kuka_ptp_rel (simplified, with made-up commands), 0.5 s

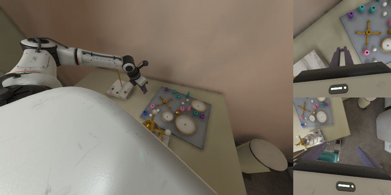R joints 157 38 -115 101 -37 102 -123, 325 -181 474, 0 0 -100, 0 -100 0, 128. L joints 81 82 -100 110 70 -53 32, 468 416 78, 37 -2 -93, -6 -100 0, 16. Torso joints 358. Base. Head 45 49. Camera 126 55 565, 47 46 -75, 70 -71 0

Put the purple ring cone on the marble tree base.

R: PTP_REL {A1 -0.05, A2 0.01, A3 -0.03, A4 -0.04, A5 -0.04, A6 0.00, A7 -0.06}
L: PTP_REL {A1 -3.14, A2 15.09, A3 0.74, A4 0.37, A5 4.10, A6 4.24, A7 -7.83}
L: GRIP(0.1)
